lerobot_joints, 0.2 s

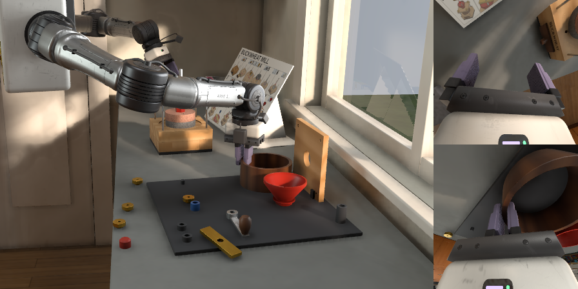R joints 65 68 -78 94 80 -80 -22, 494 -458 68, 0 0 -100, 74 -67 0, 10. L joints 79 58 -85 129 67 -65 32, 463 180 180, 37 -33 -87, -67 -75 0, 94. Torso joints 352. Base. Camera -89 -1795 563, 34 89 -30, 94 -35 2
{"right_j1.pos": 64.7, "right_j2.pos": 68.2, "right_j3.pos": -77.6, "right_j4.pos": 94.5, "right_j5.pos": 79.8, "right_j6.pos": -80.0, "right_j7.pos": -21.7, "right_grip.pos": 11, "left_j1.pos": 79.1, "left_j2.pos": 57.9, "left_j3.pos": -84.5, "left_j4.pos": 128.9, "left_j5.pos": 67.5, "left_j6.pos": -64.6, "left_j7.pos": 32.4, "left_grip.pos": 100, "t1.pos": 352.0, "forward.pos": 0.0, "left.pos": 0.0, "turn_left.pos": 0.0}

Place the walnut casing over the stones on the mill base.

{"right_j1.pos": 65.5, "right_j2.pos": 68.5, "right_j3.pos": -77.1, "right_j4.pos": 95.0, "right_j5.pos": 80.2, "right_j6.pos": -81.2, "right_j7.pos": -21.6, "right_grip.pos": 0, "left_j1.pos": 79.1, "left_j2.pos": 57.8, "left_j3.pos": -84.5, "left_j4.pos": 128.9, "left_j5.pos": 67.5, "left_j6.pos": -64.6, "left_j7.pos": 32.4, "left_grip.pos": 100, "t1.pos": 352.1, "forward.pos": 0.1, "left.pos": -0.1, "turn_left.pos": 0.0}
